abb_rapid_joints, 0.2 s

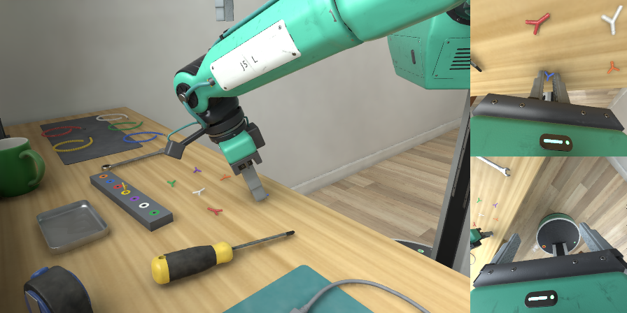R joints 108 13 -87 84 -73 98 -107, 577 25 309, 0 0 -100, 0 -100 0, 110. L joints 97 65 -119 103 107 -79 -125, 469 380 15, -35 -14 -93, 38 -93 0, 17. Torso joints 579. Camera 417 891 286, 16 -91 -37, -99 -16 -4
T_ROB_R: MoveAbsJ [107.8,12.8,-87.4,83.7,-73.4,98.2,-107.4], vmax, fine, tool0;
T_ROB_R: g_MoveTo 110.0;
T_ROB_L: MoveAbsJ [97.2,64.6,-119.0,103.1,107.2,-79.3,-125.2], vmax, fine, tool0;
T_ROB_L: g_MoveTo 16.6;
Set_torso [579.1];

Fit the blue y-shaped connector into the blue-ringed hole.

T_ROB_R: MoveAbsJ [107.8,12.7,-87.4,83.7,-73.4,98.3,-107.4], vmax, fine, tool0;
T_ROB_L: MoveAbsJ [97.1,64.5,-119.0,103.0,107.2,-79.2,-125.3], vmax, fine, tool0;
T_ROB_L: g_MoveTo 15.8;
